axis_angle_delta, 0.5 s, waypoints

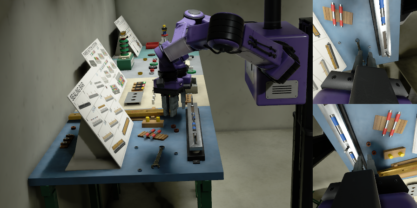R 398 -29 109, -1 0 -100, 99 -11 -1, 16. L 430 159 147, 1 0 -100, -90 43 -1, 16. Base. Camera 346 1603 655, 9 -95 -31, -100 -7 -6

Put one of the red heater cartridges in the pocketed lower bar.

right position: 11.0 4.8 -4.0; rotation: 0.02 0.00 -1.00 16.7
left position: 0.0 0.0 0.0; rotation: 0.71 0.63 0.31 0.1
base: 0.0 0.0 0.0
